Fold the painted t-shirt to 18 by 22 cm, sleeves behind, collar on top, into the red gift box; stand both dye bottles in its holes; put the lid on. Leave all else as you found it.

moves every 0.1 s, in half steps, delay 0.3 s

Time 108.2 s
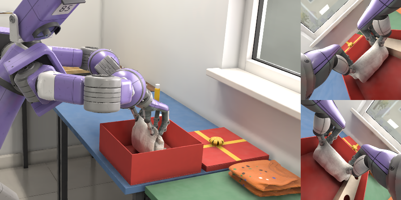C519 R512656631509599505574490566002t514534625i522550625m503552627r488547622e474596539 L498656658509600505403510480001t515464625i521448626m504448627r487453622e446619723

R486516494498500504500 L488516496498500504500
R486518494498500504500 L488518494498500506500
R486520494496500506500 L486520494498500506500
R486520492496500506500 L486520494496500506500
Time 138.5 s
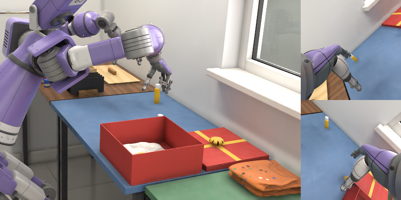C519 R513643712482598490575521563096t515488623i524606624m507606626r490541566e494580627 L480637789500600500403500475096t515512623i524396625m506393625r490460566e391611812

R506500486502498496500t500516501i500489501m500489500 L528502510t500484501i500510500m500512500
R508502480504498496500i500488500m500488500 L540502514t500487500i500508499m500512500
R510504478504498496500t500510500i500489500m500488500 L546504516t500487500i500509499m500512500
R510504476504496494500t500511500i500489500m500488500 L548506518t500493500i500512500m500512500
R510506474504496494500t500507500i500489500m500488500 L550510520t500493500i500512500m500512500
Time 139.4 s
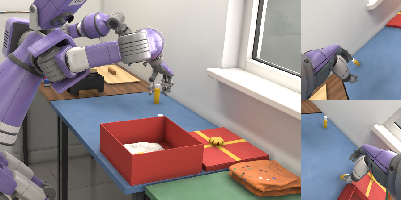C519 R516644705488599493574514566054t515513624i523582626m506582625r490541566e491583617 L495639794499600500403499475054t515487624i524419625m506418625r490460566e404613809

R506514482504496492500t500503500i500497500m500498500r500499500 L546520518t499510501i501500500m500501500r500500501e534500486
R504514484504496492500t500496500i500501500m500501500 L542522518
R502518486504496494500m500504501r500500501 L538526516r500500501
R502520490504496496500 L536532516
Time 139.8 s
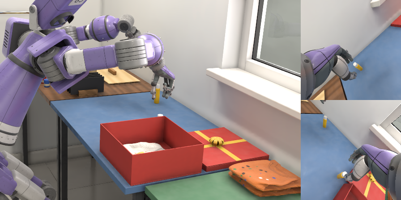C519 R518647701493600496572508569036t515524624i523575625m506575624r490541565e489587611 L505642798499600500403499475036t516476623i523425625m506424624r490460565e412614806

R502524492502496496500 L530536514
R502526492502496496500 L526538512
R502524494502498496500 L522534510
R502518496 L516528506
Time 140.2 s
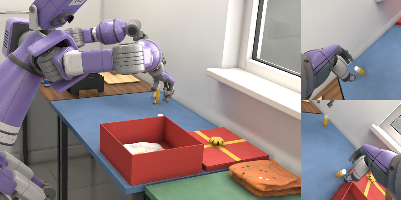C519 R518651698497600499570502571048t515516624i523578625m506578625r490540566e488590608 L513648802499600500403499475048t514484624i524422625m506422625r490460566e418616803

R500512498 L508518504
R500506500500498500500
R498500500
hold
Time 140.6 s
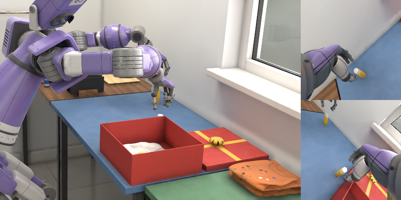C519 R519655697500600500569500572048t515516624i523578625m506578625r490540566e487592607 L517655803499600500403499475048t514485624i524422625m506422625r490460566e420619801

hold
hold
R502500502
L500500502
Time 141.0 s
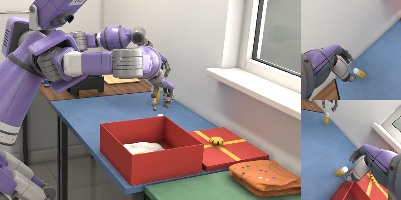C519 R519656697500600500568500573048t515516624i523578625m506578625r490540566e487592606 L518655804500600500403500475048t514485624i524422625m506422625r490460566e420619801

hold
hold
hold
R500506502 L500506502
R502514504 L500514504
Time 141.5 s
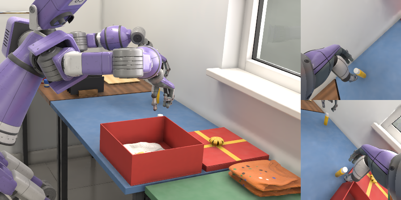C519 R519656697500600500568500573048t515516624i523578625m506578625r490540566e488592607 L518655804500600500403500475048t514485624i524422625m506422625r490460566e420619801

R502522504500502498500 L500520504
R500524502e504514500 L500524502
R498524502 L500526502
R500524500 L500526500
R500526500 L500524500
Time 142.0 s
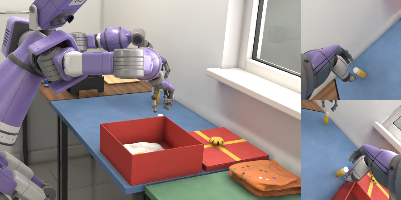C519 R519659698500600500569500572048t515516624i523578625m506578625r490540566e489593608 L518658804500600500403500475048t514485624i524422625m506422625r490460566e420621801

R500526500 L500526500
R500522502 L500522500e496504500
R500518500 L500518500e498500500
hold
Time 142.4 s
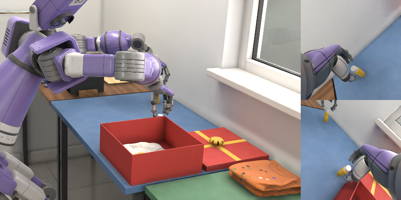C519 R519664698501600500569500572048t515515624i523578625m506578625r490540566e489595609 L517664805500600500403500475048t514485624i524422625m506422625r490460566e419623801

hold
hold
Rt500506500i500495500m500495500 Lt501495500i500505500m500504500
hold
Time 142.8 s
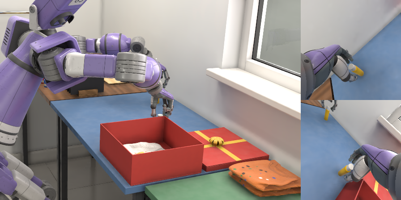C519 R519667698501600500569500572048t515515624i523578625m506578625r490540566e490596609 L517667805500600500403500475048t514485624i524422625m506422625r490460566e419623801

Ri500495500m500495500 Lt500495500i500505500m500504500
Rt500504500i500495500m500495500 Lt500496500i500505500m500504500
Rt500503500i500495500m500495500 Lt500497500i500505500m500504500
Rt500503500i500495500m500495500 Lt500497500i500505500m500504500
Rt500504500i500495500m500495500 Lt500496500i500505500m500504500
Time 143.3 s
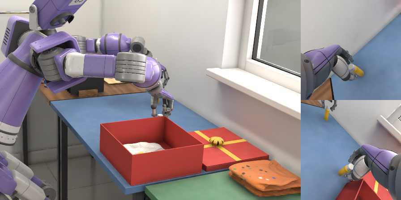C519 R519667698501600500569500572037t515521624i523573625m506573625r490540566e490596609 L517667805500600500403500475038t515480624i524427625m506426625r490460566e419623801

Ri500495500m500495500 Li500505500m500504500
Rt500504500i500495500m500495500 Lt500496500i500505500m500504500
Rt500504500i500495500m500495500 Lt500496500i500505500m500504500
Rt500504500i500495500m500495500 Lt500496500i500505500m500504501
